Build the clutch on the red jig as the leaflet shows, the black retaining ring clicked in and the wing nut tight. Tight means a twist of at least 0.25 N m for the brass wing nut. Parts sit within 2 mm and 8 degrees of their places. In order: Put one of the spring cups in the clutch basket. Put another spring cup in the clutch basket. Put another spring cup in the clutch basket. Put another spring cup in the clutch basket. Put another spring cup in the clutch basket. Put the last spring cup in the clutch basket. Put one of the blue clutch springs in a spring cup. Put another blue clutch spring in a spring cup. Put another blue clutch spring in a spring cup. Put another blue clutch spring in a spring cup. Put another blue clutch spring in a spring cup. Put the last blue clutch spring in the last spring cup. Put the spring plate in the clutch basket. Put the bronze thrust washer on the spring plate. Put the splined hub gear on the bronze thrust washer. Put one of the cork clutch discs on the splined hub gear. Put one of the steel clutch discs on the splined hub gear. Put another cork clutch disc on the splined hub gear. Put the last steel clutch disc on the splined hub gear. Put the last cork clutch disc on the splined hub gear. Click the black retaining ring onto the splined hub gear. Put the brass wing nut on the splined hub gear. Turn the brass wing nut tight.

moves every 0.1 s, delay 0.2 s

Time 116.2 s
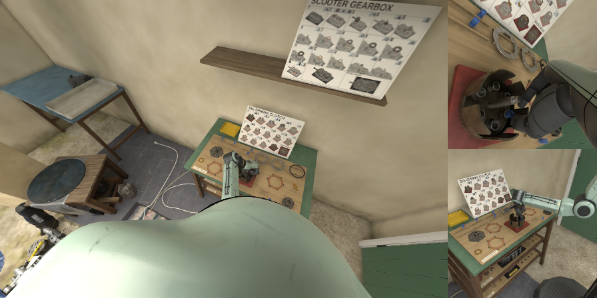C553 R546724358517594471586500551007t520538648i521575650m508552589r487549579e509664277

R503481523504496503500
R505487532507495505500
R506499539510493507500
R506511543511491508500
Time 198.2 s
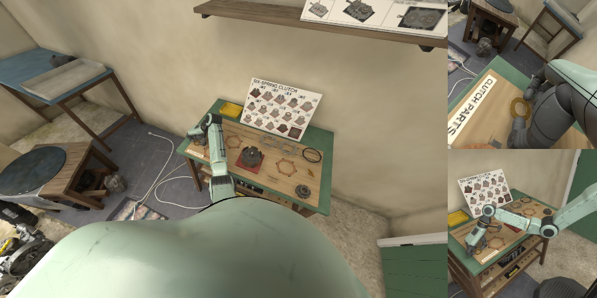C553 R459689398500600500410500544021t523527629i523583630m508552588r486548578e500648310

Ri501495499m500500496r500500497
R499505504m500500496r500501497
Rm500500496r500501497
R500503503
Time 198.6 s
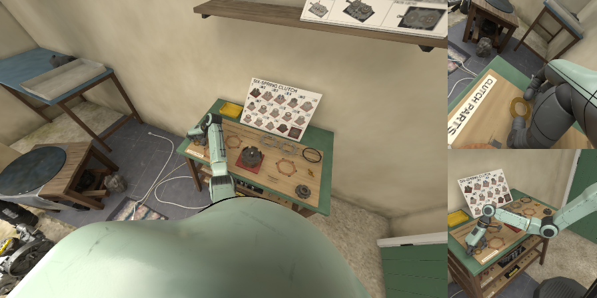C553 R459689398500600500410500544020t523528629i523583630m508552582r486549574e500648310

R502498502m500501498r500501497
R505492501500501500500
R508487500500502500500
R514486497499503500500
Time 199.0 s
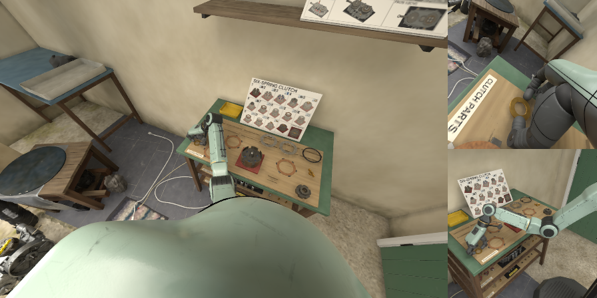C553 R460688397500600500410500544020t523528629i523583631m508552579r486550571e501648310

R520487495499505500500
R527488493500507500500
R532488490499508500500
R536486488499510500500
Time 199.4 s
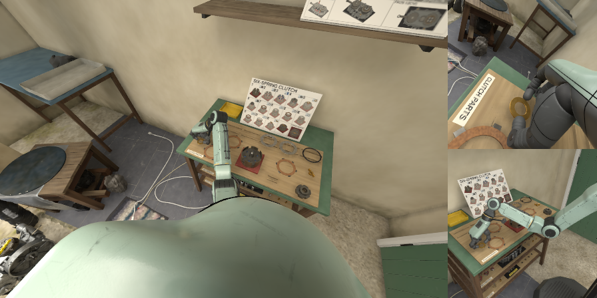C553 R468681394500600500413500550021t523528629i523583631m508553579r486550569e503650307

R540485486499512499500
R543485485499512499500
R545484485499513500500
R545485485499513500500
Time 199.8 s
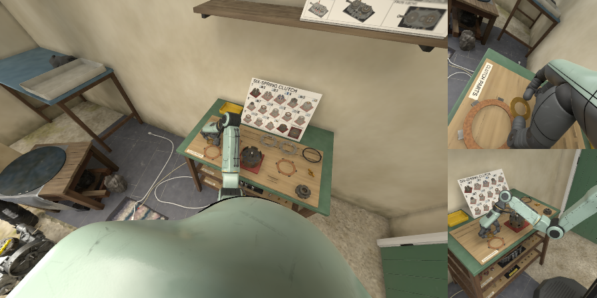C553 R483674388500600501421499562021t523528629i523583631m508553579r486550569e509655300

R545487484499513499500
R546489484499514499500
R547492484499514499500
R547494484499514499500
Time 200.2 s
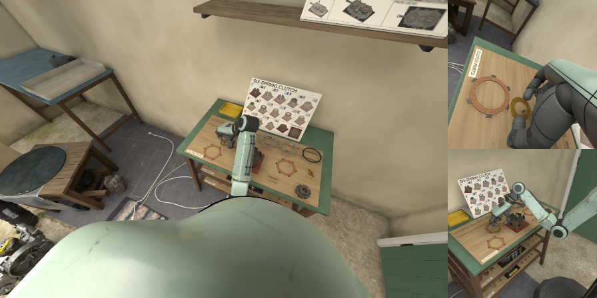C553 R506666378499600501438499578021t523528629i523583631m508553579r486550569e515658293

R547496484499513499500
R545498485499512500500
R541499487499511500500
R534502490499509499500
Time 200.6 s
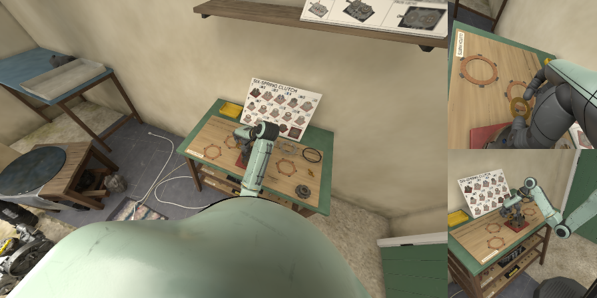C553 R527662370500600501455499589021t523528629i523583631m508553579r486550569e520660287

R526505493499506499500
R516505496499503499500
R507503500
hold
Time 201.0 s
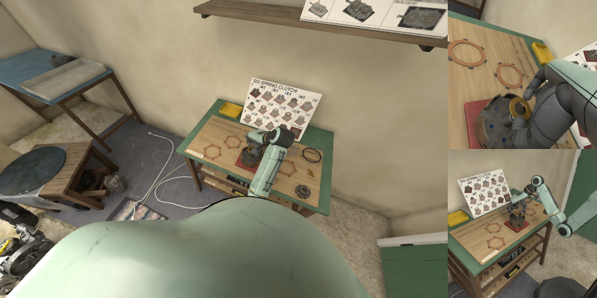C553 R540663364500600500466499594021t523528629i523583631m508553579r486550569e524661283

hold
hold
hold
hold
R501501502
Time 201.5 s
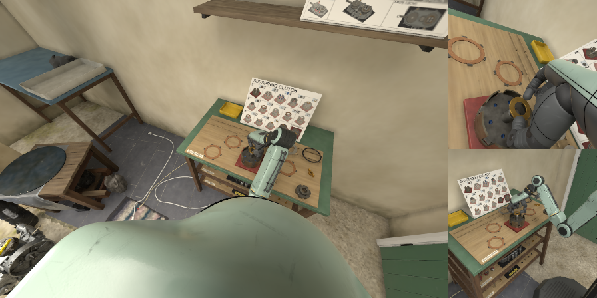C553 R541663364500600500467500594021t523528629i523583631m508553579r486550569e525661283

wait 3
R500506502
R501512502t500502499m500501499r500501500
R501515502
R501515502
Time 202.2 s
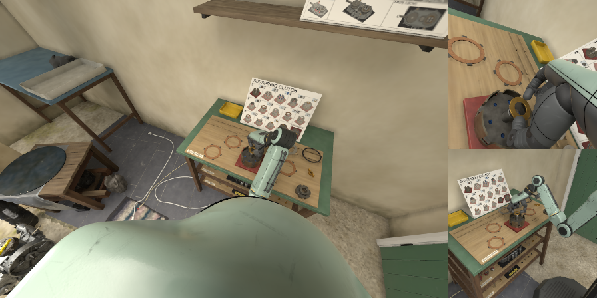C553 R542663364500600500467500594021t523528629i523583631m508553579r486550569e525661283

R500515502
R500513502
R500510502
R500508502
